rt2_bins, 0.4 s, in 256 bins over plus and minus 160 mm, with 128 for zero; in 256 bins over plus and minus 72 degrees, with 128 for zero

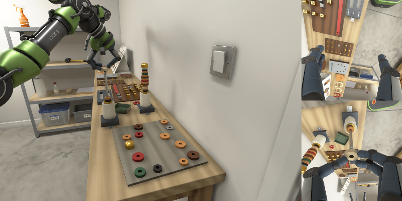R 490 128 253, 3 38 -93, -100 9 0, 18, tips 0 -18 129, 12 20 131, -12 15 129. L 533 707 297, 0 0 -100, -100 0 0, 126, tips 0 75 145, 12 -74 147, -12 -74 147. Base. Camera 385 -601 383, 37 86 -36, 92 -40 0

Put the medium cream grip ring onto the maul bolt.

0 128 128 124 128 128 128 249 128 128 128 128 128 128 128 128 128 128 128 128 128 128 128 0 128 128 128 128 128 128 128 128 128 128 128 128
